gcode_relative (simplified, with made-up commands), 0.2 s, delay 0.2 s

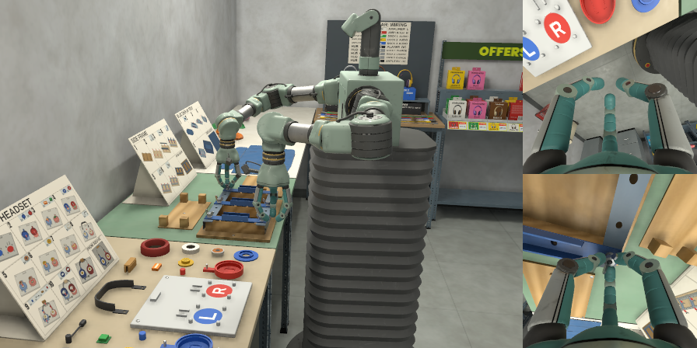R 513 -214 70, 0 0 -100, 94 -34 0, 13, tips 0 -15 147, 13 8 147, -12 7 146. L 315 411 187, 0 0 -100, 0 -100 0, 21, tips 0 19 146, 16 -9 147, -16 -9 147. Base. Camera 276 1729 702, 5 -96 -29, -100 -6 1

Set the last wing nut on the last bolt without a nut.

T1 G91 G1 X-0.9 Y0.0 Z-0.5 A0.0 B0.0 C-24.4 S0.0
